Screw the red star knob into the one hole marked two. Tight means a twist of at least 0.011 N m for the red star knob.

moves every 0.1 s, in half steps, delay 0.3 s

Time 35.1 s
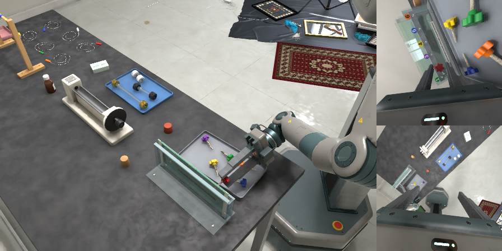C545 R489577495500600500512500599128e548523555 L525701393424531443525595518038e598637361

L502496501618452589500e554528509
L502496501618452589500
L504498502620452590500
L504498502620452590500e554526517
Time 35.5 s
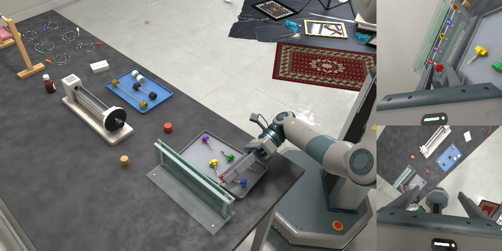C545 R489577495500600500512500599128e548523555 L525701393424531443471562573038e607642362

L502498501620454590500
L502496501599462575497
L502498501563474548496
L504496502530488524500
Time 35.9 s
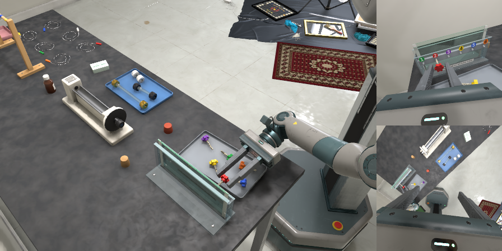C545 R489576495500600500512500599128e548523555 L525701393424531443437484576038e616646364

L501498503509496509497
L502498501
L502498501500500500497
hold
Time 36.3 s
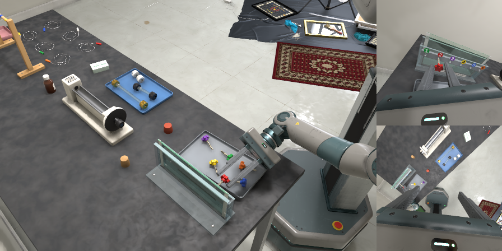C545 R489577495500600500512500599128e548523555 L525701393423531443436451560031e621648366

L504496502500500500497
hold
hold
hold
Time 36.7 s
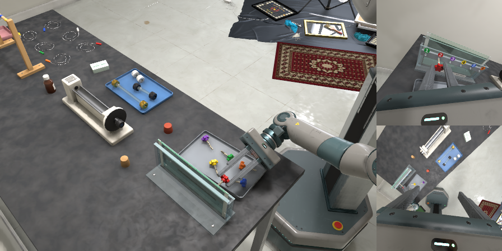C545 R489577494500600500512500599128e548523555 L525701393423531443436451560027e621648366

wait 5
L503494504465514476500e475490492
L503494504432528449500
L503494504404538429500
L501494503397542425500
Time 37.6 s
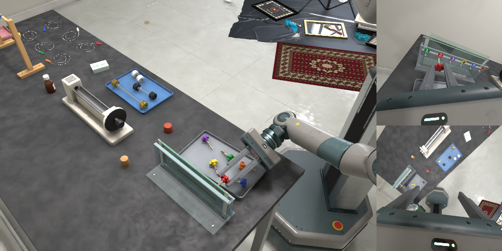C545 R489577494500600500512500599128e548523555 L525701393424531443436455562027e620648366

L500496500413536438496e452478489
L499496502432528452509
L499496502450520466500
L499496502459518470500
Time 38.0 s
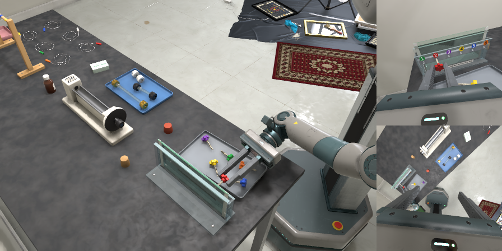C545 R489577494500600500512500599128e548523555 L525701393424531443446518582028e613645363

L501496503463516472500
L501496503459516470500
L501496503441524457500
L501496503418532440500e455480495
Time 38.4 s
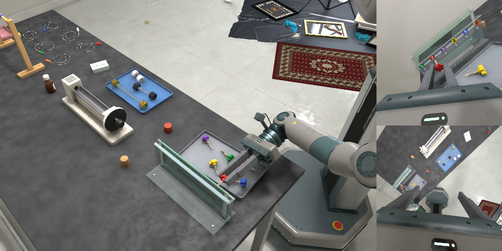C545 R489577495500600500512500599128e548523555 L525701393423531443461548579029e609643362

L501496503400540427500
L501496503392544420500
L502496501391544420500
L502496501389544419500e442474500
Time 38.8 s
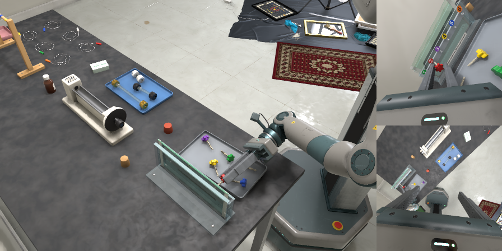C545 R489577494500600500512500599128e548523555 L525701393423531443491582556029e603640362

L502496501389544419500
L500496500389544419500
L500496500389544419500
L500496500389544419500e441472510
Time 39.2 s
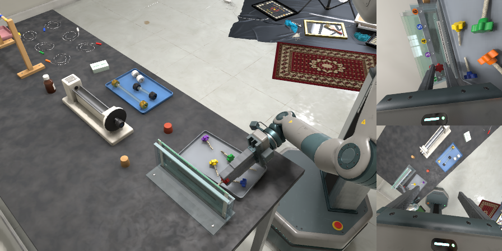C545 R489577495500600500512500599128e548523555 L525701393423531444540592496029e595636361

L500496500389544419500
L500496500389544419509
L499496502389544419509
L499498502389544419500e437470522
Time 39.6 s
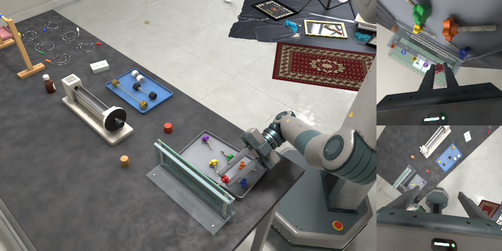C545 R489576494500600500512500599128e548523555 L525701393423531444564545438028e586632362

L499498502389544419500
L499498502392544420500
L501498503413536433509
L501498503435526451500
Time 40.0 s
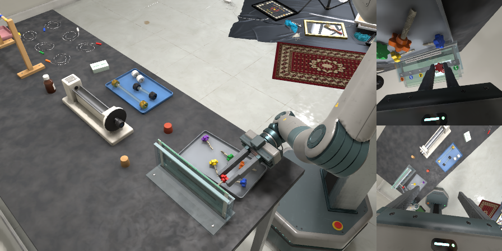C545 R489577495500600500512500599128e548523555 L525701393423530443549471418029e577627365

L502498501451520464500
L502498501459516470500
L502498501463514472500
L502498501459516470500
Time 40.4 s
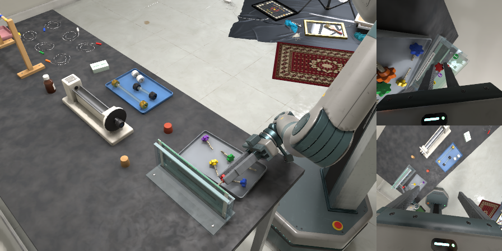C545 R489577495500600500512500599128e548523555 L525701393423530444520427434029e570624368

L502498501441524457500e458480526
L502496501425530444500
L502496501435524451500
hold
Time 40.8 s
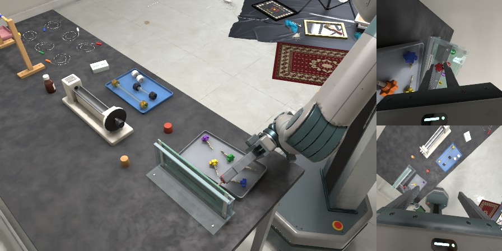C545 R489577495500600500512500599128e548523555 L525701393423530444500412453029e566622371

hold
L502496501495502497500
hold
hold
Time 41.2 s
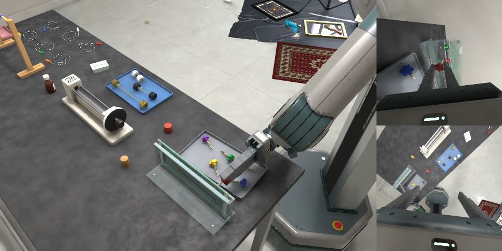C545 R489577495500600500512500599128e548523555 L525701393424531443476405480029e561620374

hold
L502496501499500502510
hold
hold
hold
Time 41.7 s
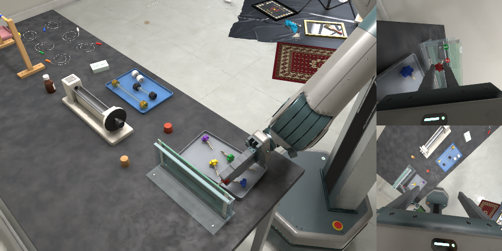C545 R489577495500600500512500599128e548523555 L525701393423531444476405481029e561619374

L503498504520492514500
L503498504555478542500
L504498502590464566500
L502498501609456580500
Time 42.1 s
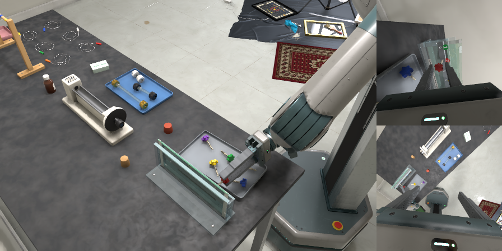C545 R489577495500600500512500599128e548523555 L525701393423530443478405479039e561620374

L503496499617454587500
L502496501618454589500
L502496501617454591500e563530474
L500496500617454591500
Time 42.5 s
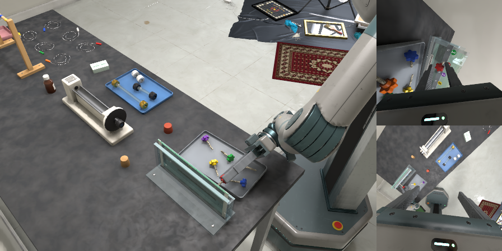C545 R489577494500600500512500599128e548523555 L525701393424531443522429432039e570624368

L500498500618452589500
L502498501618452589500
L503496499618452589500e556528486
L502496501618454589500
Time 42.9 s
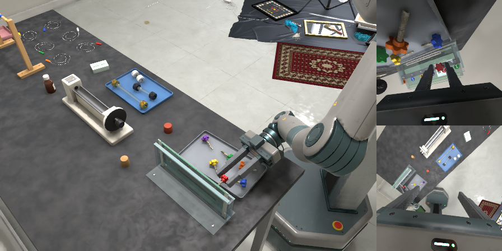C545 R489577495500600500512500599128e548523555 L525701393424531443560503420039e581629364

L502496501620454590500
L504498502620454590500
L504498502620452590500e555528499
L504498502618452589500
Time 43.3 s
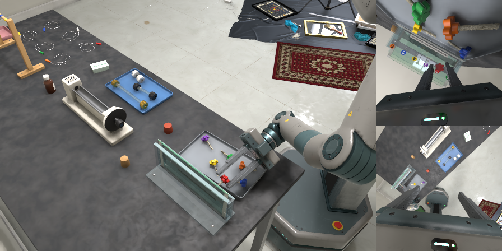C545 R489577495500600500512500599128e548523555 L525701393424531443556575465039e590634361

L502498501618452589500
L502498501618452589500
L502498501620452590500e555526508
L502496501620452590500
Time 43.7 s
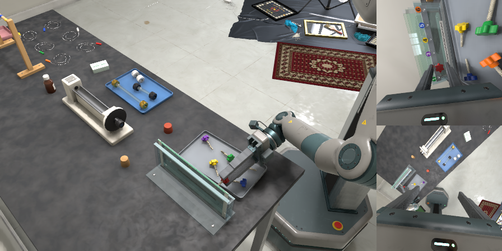C545 R489577495500600500512500599128e548523555 L525701393424531443512593534039e600638361

L502496501620454590500
L502498501618454589500e554528512
L502498501618452589500
L502498501618452589500
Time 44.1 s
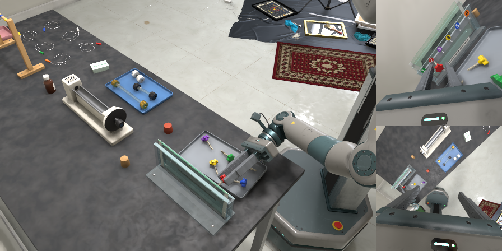C545 R489577495500600500512500599128e548523555 L524701393424531443459545580039e609643363

L504498502600460576497e546522519
L504496500565476549500
L504496502530488524497
hold
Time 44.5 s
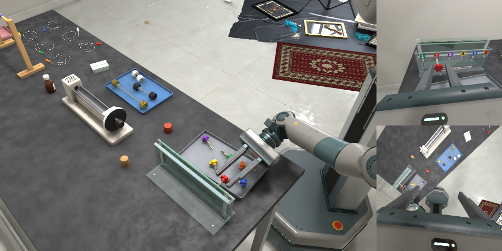C545 R489577495500600500512500599128e548523555 L524701393424531443435467569036e619648365

L502498501502500501497
L502498501500500500500
L502498501500500500497
hold
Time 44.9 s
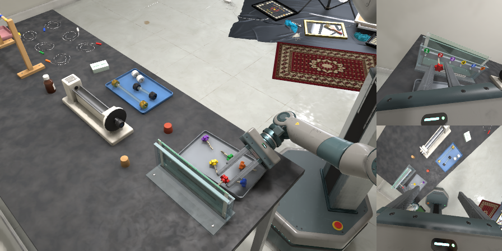C545 R489577495500600500512500599128e548523555 L525701393424531443436451560030e620648366

L501496503500500500497
hold
hold
L501496503500500500496
L501496503499500502509
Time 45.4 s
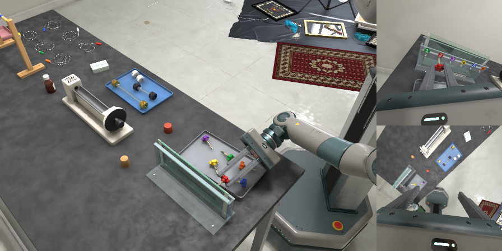C545 R489577494500600500512500599128e548523555 L525701392424531443436451560027e620648366

hold
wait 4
L501496503466514474500
L501496503432528449500
L501496503404540429500e449476481
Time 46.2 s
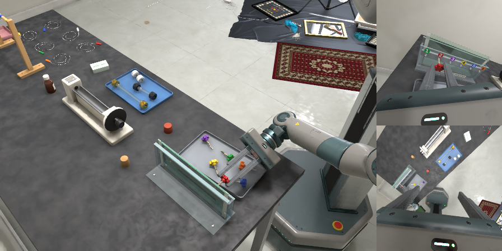C545 R489577495500600500512500599128e548523555 L525701392424530443436451560027e620648366

L499496502392544420500
L499496502389546419500
L499496502392544420509e442472486
L499496502412536435500
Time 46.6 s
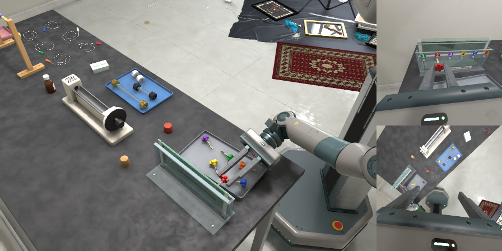C545 R489577495500600500512500599128e548523555 L525701393424531443441502581028e614645364

L499498502433528450500
L499498502449520463500
L502498501457518469500
L502498501461516471500
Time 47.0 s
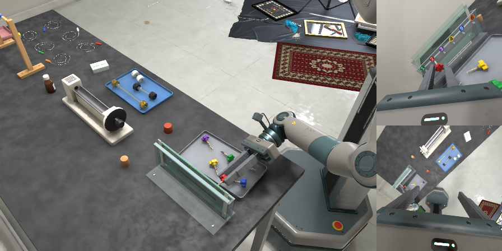C545 R489577494500600500512500599128e548523555 L525701393424531443470561573029e607642362

L502498501459518470500
L501498503440524456500e465486498
L501498503418532440500
L501496503400538427500
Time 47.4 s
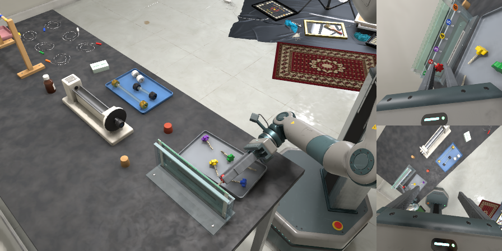C545 R489577495500600500512500599128e548523555 L525701393423531444489580559029e604640361

L502496501392542420500
L502496501391544420500e443472502
L502496501389544419500
L500496500389544419500
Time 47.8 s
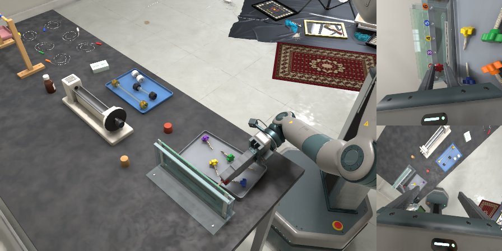C545 R489577494500600500512500599128e548523555 L525701393424531443529595513029e597637361

L500496500389544419500
L500496500389544419500e440472512
L500496500389544419509
L499498502389544419500
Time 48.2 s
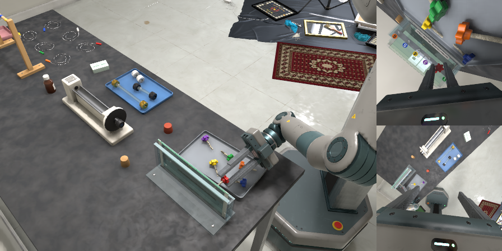C545 R489577495500600500512500599128e548523555 L525701393423531444561561450028e589633362

L499498502399540426500
L499496502430526448500
hold
hold
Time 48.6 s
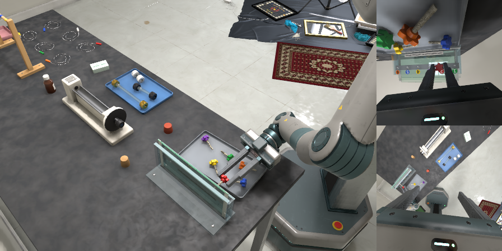C545 R489577494500600500512500599128e548523555 L525701393423530443557491418029e580629364

hold
L501498503500502500500
hold
hold
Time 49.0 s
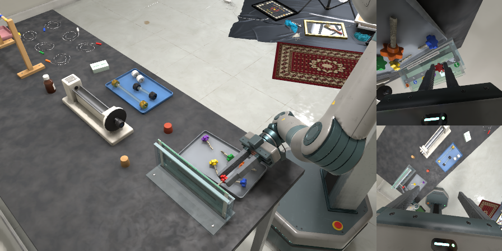C545 R489577494500600500512500599128e548523555 L525701393424530443550471418028e577628365

hold
L502498501500500500510
hold
hold
hold
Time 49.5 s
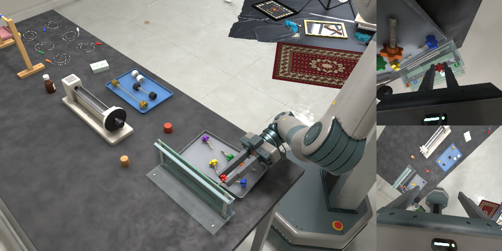C545 R489577495500600500512500599128e548523555 L525701393424530443549471418038e577628365

L504498502520492514500
L504498502552478540500
L504498502584466563500
L502496501603458579500
L502496501611456586500e554526487
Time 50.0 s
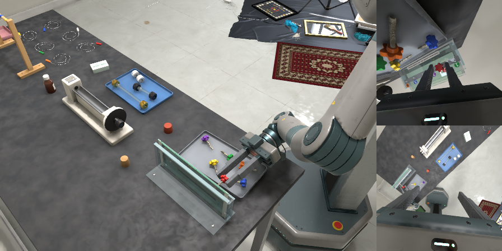C545 R489577495500600500512500599128e548523555 L525701393424531443552477418038e579628364

L502496501613456587500
L502496501613454587500
L502498501613454587500
L502498501615454588500e553526498
